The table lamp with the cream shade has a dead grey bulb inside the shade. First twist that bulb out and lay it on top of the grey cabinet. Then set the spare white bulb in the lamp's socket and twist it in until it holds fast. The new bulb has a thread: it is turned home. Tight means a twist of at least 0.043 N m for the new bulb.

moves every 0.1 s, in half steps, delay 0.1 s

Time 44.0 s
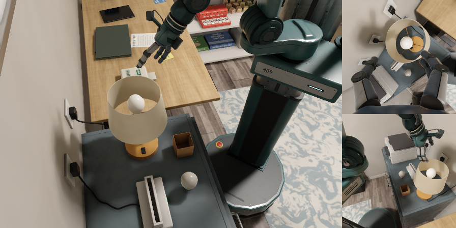C551 R487632407447584490549541577085t500450622i510549623m490549623e569555430

hold
hold
hold
hold
hold
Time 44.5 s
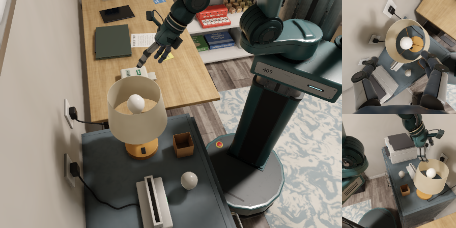C551 R487632407447584490549541577085t500450622i510549623m490549623e569555430

hold
hold
hold
hold
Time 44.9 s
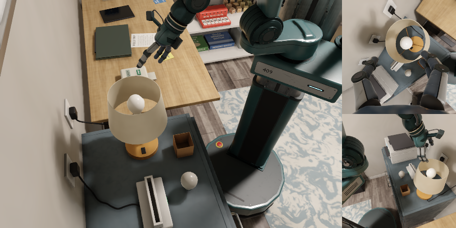C551 R487632407447584490549541577085t500450622i510549623m490549623e569555430

hold
hold
hold
hold
hold
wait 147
done
